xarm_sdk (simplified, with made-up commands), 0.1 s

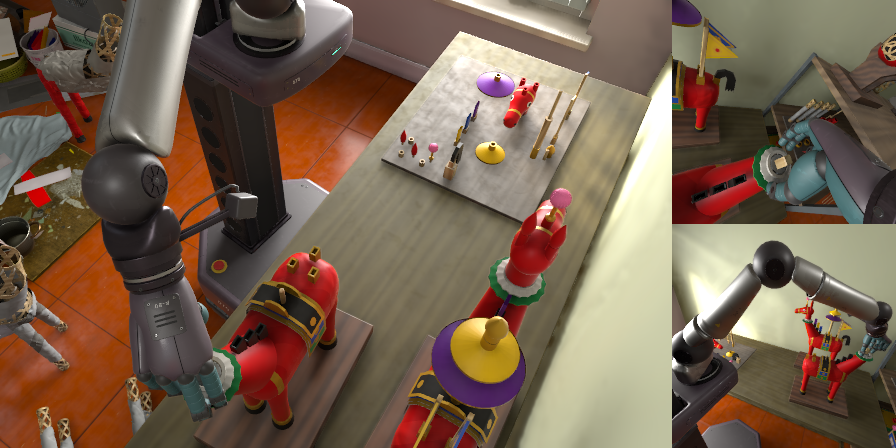R 479 -543 1069, 3 -1 -100, 84 -55 3, 56, tips 14 10 125, 24 81 126, 6 81 125, -10 40 64, -22 39 58. Base. Camera 734 -622 1672, -37 45 -81, 77 63 0
arm.set_servo_cartesian([479.3, -543.4, 1069.3, 178.3, -0.4, 56.9])
arm.set_gripper_position(496)
arm.move_thumb(14.5, 9.9, 124.7)
arm.move_index(23.5, 80.8, 125.6)
arm.move_middle(6.1, 81.1, 125.1)
arm.move_ring(-10.2, 39.8, 63.7)
arm.move_little(-21.6, 39.0, 58.1)
base.move(0.0, 0.0, 0.0)

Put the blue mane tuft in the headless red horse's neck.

arm.set_servo_cartesian([479.2, -543.0, 1071.0, 178.3, -0.4, 56.9])
arm.set_gripper_position(483)
arm.move_thumb(14.6, 12.4, 124.7)
arm.move_index(23.5, 81.1, 125.6)
arm.move_middle(6.1, 81.3, 125.0)
arm.move_ring(-10.2, 39.6, 64.6)
arm.move_little(-21.4, 38.8, 59.0)
